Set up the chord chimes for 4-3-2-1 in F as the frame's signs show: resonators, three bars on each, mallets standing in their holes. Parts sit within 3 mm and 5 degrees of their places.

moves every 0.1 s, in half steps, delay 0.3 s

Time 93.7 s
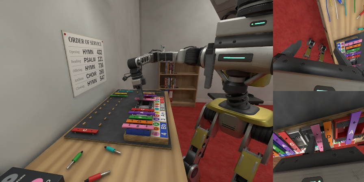C517 R508567426522598496519500598023e534506490 L551519306500600500426500567110e616478278

R500512500500500500510
R498504501500500500504
R498502501
hold
hold
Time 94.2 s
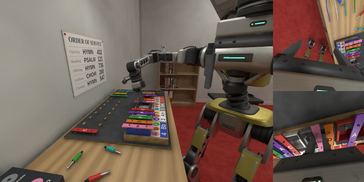C517 R508571426524597496518500598023e533506489 L551519306500600500426500567110e616478278

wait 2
R500492500
R500480500
R496462508500510500500
R489450521500526500511
R473462546500554500500
R460486569500578500500
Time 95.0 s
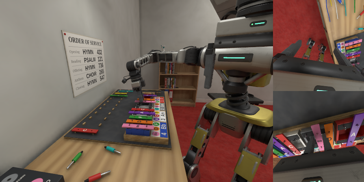C517 R507570427523597496518500598027e533506489 L551519306500600500426500567110e616478278

R455504580501590502500
R454512581501594502500e553518533 Le500500500
R452514582501596502500e545518526
R451514581503594500500e541514521
R454514581503594500500e532508516
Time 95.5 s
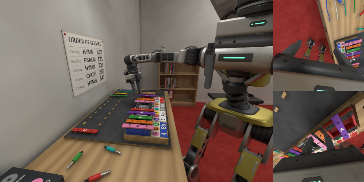C517 R499562441517597484568500573038e544507498 L551519306500600500426500567110e616478278

R454514581503594500500e527506512
R454514581503594500500e519504508
R452514582503594500500e511504504
R452514582504594499500e500500500
R454514581503596498500e492500496
